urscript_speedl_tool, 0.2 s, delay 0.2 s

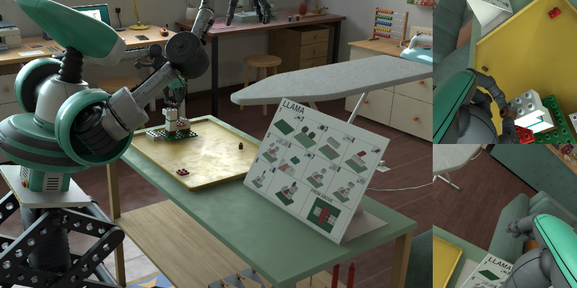R 87 272 1612, -1 100 0, 89 1 47, 96, tips 15 -12 123, 21 106 124, 4 106 125, -13 107 122, -28 104 102. L -159 652 1930, 5 100 -1, -71 4 70, 4, tips 20 -33 107, 20 -58 108, 6 -45 63, -10 -43 56, -22 -41 51. Base. Camera 1536, 0 38 92, 100 0 0

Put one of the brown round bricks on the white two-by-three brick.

speedl(in_tool([0.000, 0.000, 0.000, 0.00, 0.00, 0.00]), a=5) # right
rq_move(0) # right
set_thumb([0.000, 0.000, 0.000]) # right
set_index([0.000, 0.000, 0.000]) # right
set_middle([0.000, 0.000, 0.000]) # right
set_ring([0.000, 0.000, 0.000]) # right
set_little([0.000, 0.000, 0.000]) # right
speedl(in_tool([0.007, 0.002, 0.018, 0.00, 0.00, 0.00]), a=5) # left
rq_move(255) # left
set_thumb([0.000, 0.000, 0.000]) # left
set_index([0.000, 0.000, 0.000]) # left
set_middle([0.000, 0.000, 0.000]) # left
set_ring([0.000, 0.000, 0.000]) # left
set_little([0.000, 0.000, 0.000]) # left
set_base([0.000, 0.000, 0.00])
